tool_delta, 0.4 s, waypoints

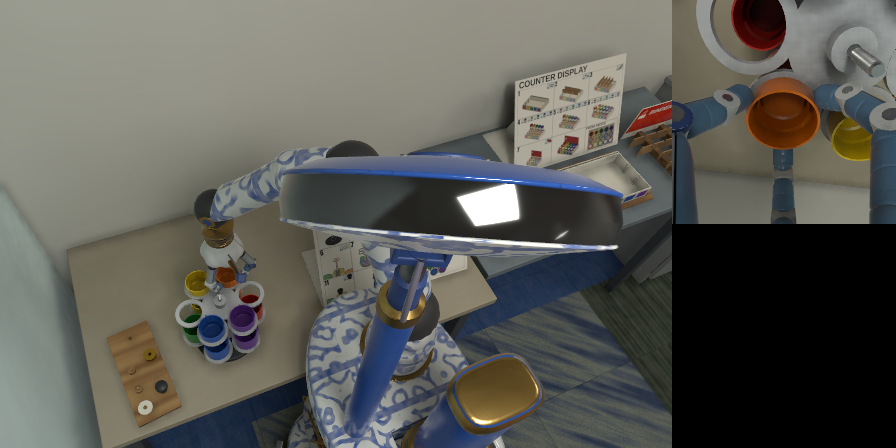R -171 1115 634, 1 100 0, -100 1 -5, 54, tips 0 -35 147, 30 17 147, -32 17 147. Base. Camera 1298, 6 82 57, 100 -7 0

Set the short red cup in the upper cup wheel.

R481491472500500502516t500491500i507504500m494504500
